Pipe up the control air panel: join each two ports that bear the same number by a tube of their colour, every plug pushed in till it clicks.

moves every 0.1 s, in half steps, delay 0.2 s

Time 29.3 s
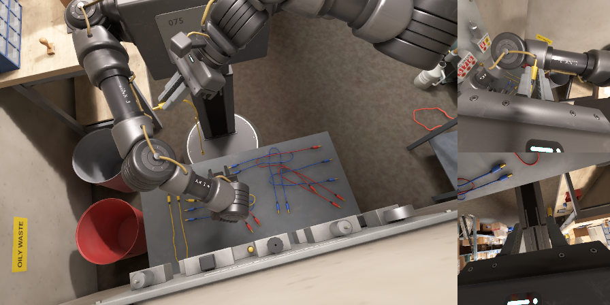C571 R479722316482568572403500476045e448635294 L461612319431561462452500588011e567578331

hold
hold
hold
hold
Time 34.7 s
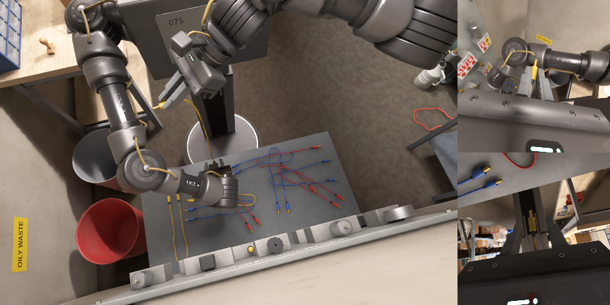C571 R473736327482569570403500476045e440647294 L461612319431561462452500588011e567578331

hold
hold
R497502498501500498500 L503502499
R478506486504500493500 L519516496506500499500
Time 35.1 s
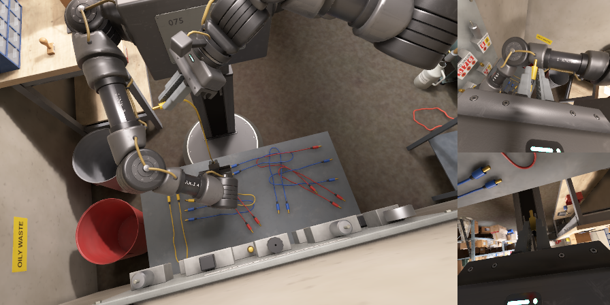C571 R473736327482569570403500476010e439647293 L461612319431561462452500588011e567578331

R456512469506502487500 L537534491513500499500
R431516453505502482500 L556554487518498498500
R418520442503502478500 L564566482520498499500
R407520437496502476500 L569572478522496500500
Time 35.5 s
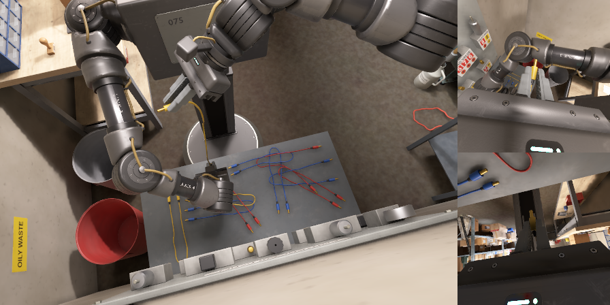C571 R469737325485568572403504476010e435647292 L464614319431563464452497588011e571581331

R405520436490504479500 L566574479522494500500
R403518440480506480500 L562574478519490500500e558562516
R410516444472506484500 L553572477516486501500e545556515
R422512452465508487500 L541564477512482500500
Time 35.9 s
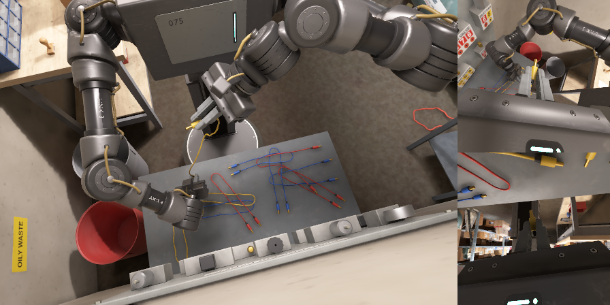C571 R453740313497570571404518478010e416646289 L477627314432568472450485585011e583594332

R436508456462508489500 L529558478507480500500
R450504460461508491500 L522560476504478501500
R463500462461506491500 L520566477503478502500
R476496460462506489500 L521578475503476502500
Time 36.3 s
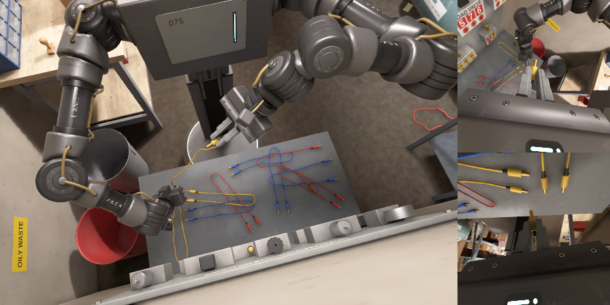C571 R437743304507584555405522478010e393642289 L485640310435570470441478578011e590604334

R488490459463506488500 L520584473502476501500
R499486457463506488500 L519594471502474501500
R507484457463506488500 L516600472500474500500
R517482456464504486500 L514610471500472500500
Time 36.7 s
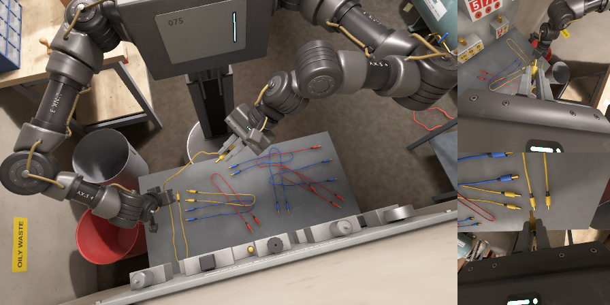C571 R432743296514594531405522476010e377638292 L489654305439570462430476567011e591615333

R524478456465504484500 L514614471500472500500
R531476456467504485500 L514614471500472500500e492594509
R535476454465506484500 L515614469500472500500e492594516
R538476453464508486500 L518612469500472500500e492594523
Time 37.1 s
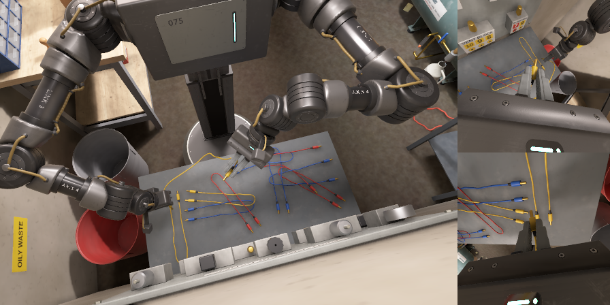C571 R434739288523597507407524474010e369636295 L491675299446570453420475554011e590632333

R535478454464508486500 L521604468500472500500
R538480453463510488500 L523596468503474499500
R539480451462510489500e502514501 L526586467503476499500
R540482452461512491500e513520499 L528576468503476499500
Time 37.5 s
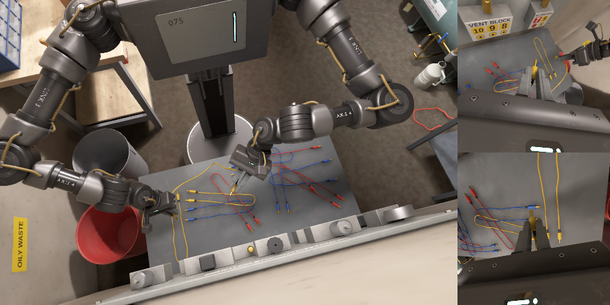C571 R441735279532593484408526472010e366637297 L494696293456570444411475538011e589650337

R540484452462514492500e518526498 L531568467503478499500
R543486449461514494500e524532496 L532560466506478499500
R540488445463514495500 L532556469506480499500
R536490445466512497500 L526546474506484499500
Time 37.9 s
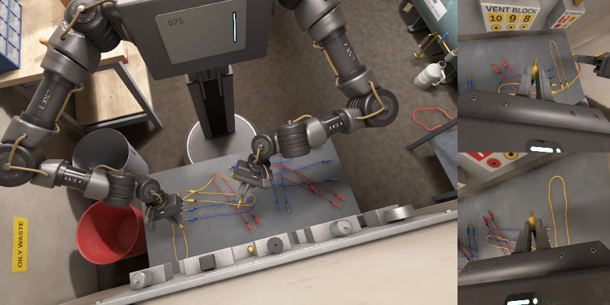C571 R448731269535584458407525473010e368641297 L499712287465572439406474523011e588661342

R529492448475510498500 L519536481503488499500
R518494464 L510518488
R508496484494502498500 L505506496
hold
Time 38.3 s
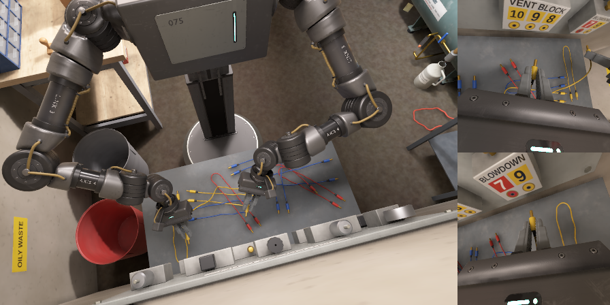C571 R455729259532572439405521475010e373647296 L505721281473574438404474512011e587665344

hold
R499500502
L500500500
hold
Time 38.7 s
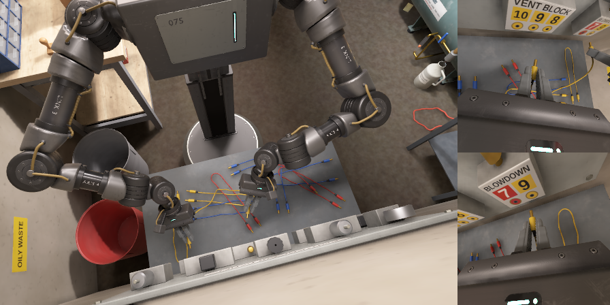C571 R456729257532570436405521476010e374648296 L505722281473574438404475511011e587666345

L498500499
L498500499
hold
hold
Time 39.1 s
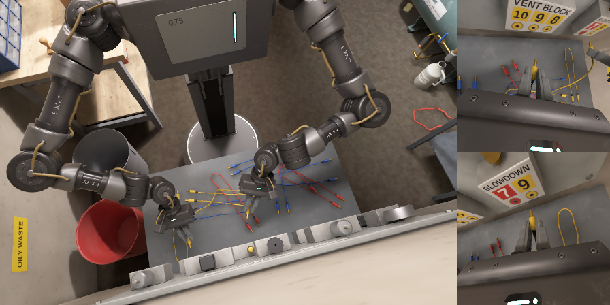C571 R456729257532570437405521476010e374648296 L505722281473574438404475511011e586666344

hold
hold
R496498483500502500500
R494496470e503490495
R498496463e509490494
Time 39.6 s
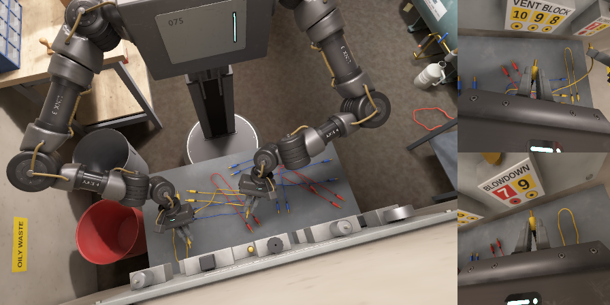C571 R456729257532570437405521476010e374648296 L505722280473574438404474511011e586666344

R504498469e512494493
R507500478500502500500e510498495
R505500484e509500497
R504500486e507498497
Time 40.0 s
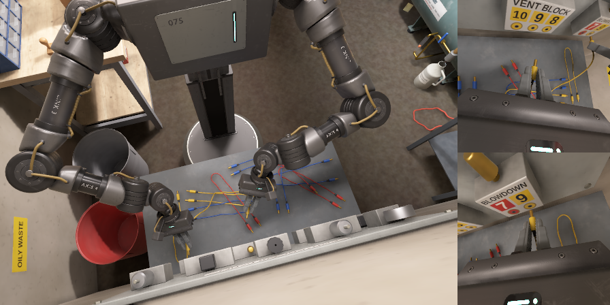C571 R456729251531570436405521476010e375646295 L505722280473574438404475511011e586666344

R503500485498500499500e507500497
R504500479
R507500471497500501500
R506500466497502501500
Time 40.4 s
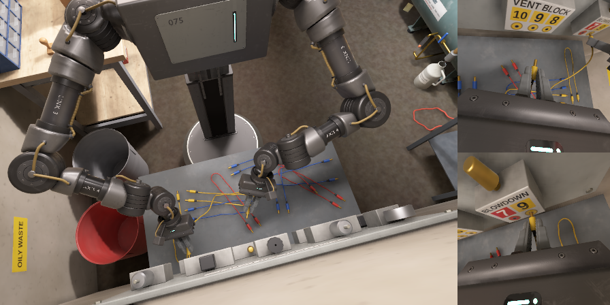C571 R456729248531570436405521477010e377646295 L505722281473574438404475511011e586666344

R507500464496504499500
R507500457
R507500457494504498500
R507500457
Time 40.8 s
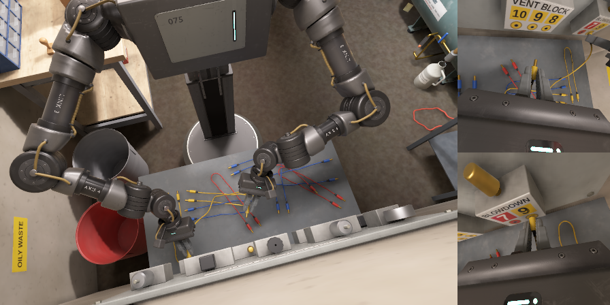C571 R457729246531570436405521477010e378647294 L505721281473574438404475511011e586666344

R506500454
R507500452
hold
hold
R506500454
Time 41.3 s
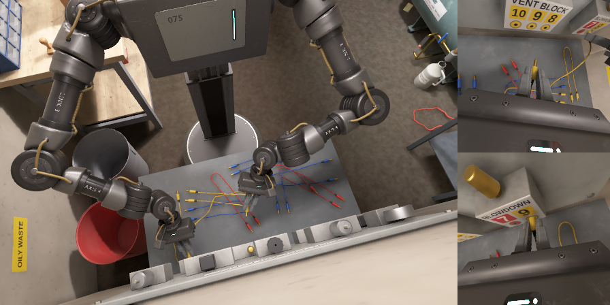C571 R457729246531570436405520476010e379647294 L505721282473573438404475511011e586666344

R505500467495504497500
R502500482497504498500e498494499
R502500494498502499500
R502500501500502500500
R501500503
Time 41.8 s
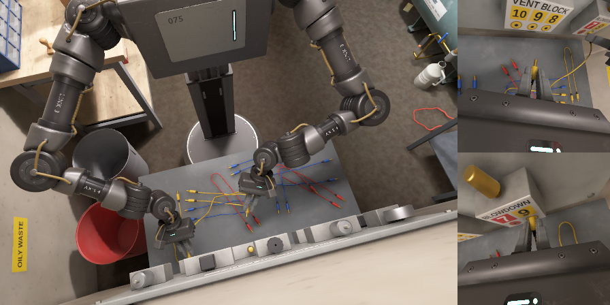C571 R457729246531570436405521476010e378647294 L505721281473574438404475511011e586666344

R499500502 L499500502
hold
hold
hold
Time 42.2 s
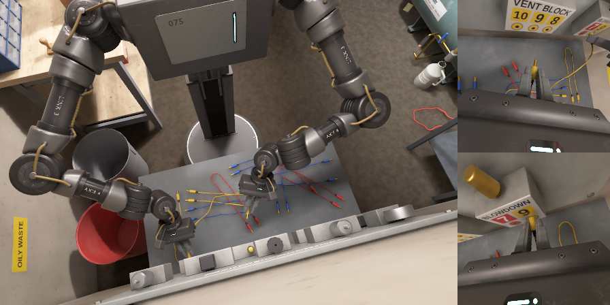C571 R457729246531570436405520477010e378646294 L505722280473574438404475511011e586666344

R498500503500500500510
R498500503500500500508
hold
hold
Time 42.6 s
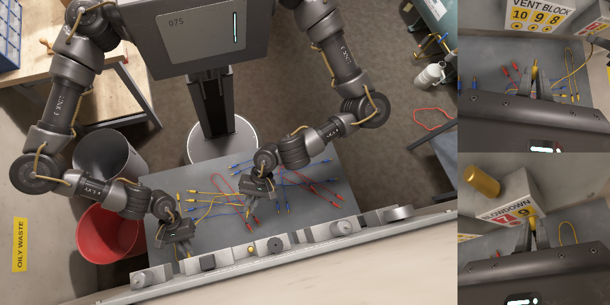C571 R457729246531570436405521477010e378646294 L505722280473574438404474511011e586666344

R496488509 L499504494501494496500
R488470526500498500500 L495510482500482488500
R468458546501492503500 L489516466502474482500e423504453
R440456559497484508500 L483518453503470478500
